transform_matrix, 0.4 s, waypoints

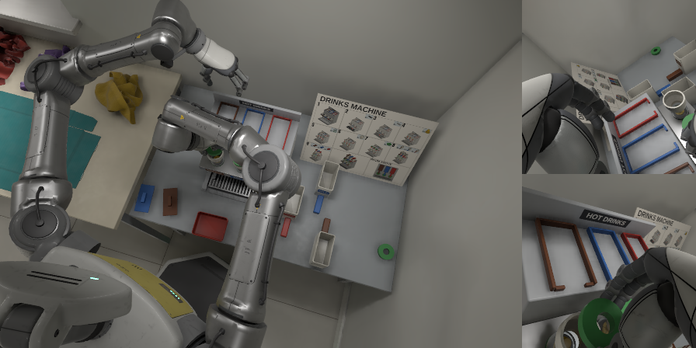R 540 157 282, -1 -1 -100, 88 -47 0, 51, tips 13 15 134, 26 82 135, 7 82 135, -11 47 60. L 654 178 460, 0 0 -100, -35 94 0, 73, tips 11 -6 134, 26 -96 136, 7 -96 135, -11 -44 71. Base. Camera 258 -215 1271, 27 19 -94, 56 -83 0
right matrix: 0.467 0.884 -0.007 0.540 0.884 -0.467 -0.011 0.157 -0.013 -0.001 -1.000 0.282; gripper: 0.051; thumb: 0.013 0.015 0.134; index: 0.026 0.082 0.135; middle: 0.007 0.082 0.135; ring: -0.011 0.047 0.060
left matrix: -0.937 -0.350 -0.001 0.654 -0.350 0.937 -0.004 0.178 0.002 -0.003 -1.000 0.460; gripper: 0.073; thumb: 0.011 -0.006 0.134; index: 0.026 -0.096 0.136; middle: 0.007 -0.096 0.135; ring: -0.011 -0.044 0.071
base: 0.000 0.000 0.000

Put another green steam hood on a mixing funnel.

right matrix: 0.465 0.885 -0.002 0.540 0.885 -0.465 -0.004 0.166 -0.005 0.000 -1.000 0.260; gripper: 0.036; thumb: 0.013 0.031 0.132; index: 0.025 0.074 0.134; middle: 0.007 0.073 0.133; ring: -0.011 0.046 0.060
left matrix: -0.937 -0.350 -0.001 0.654 -0.350 0.937 -0.003 0.177 0.002 -0.002 -1.000 0.460
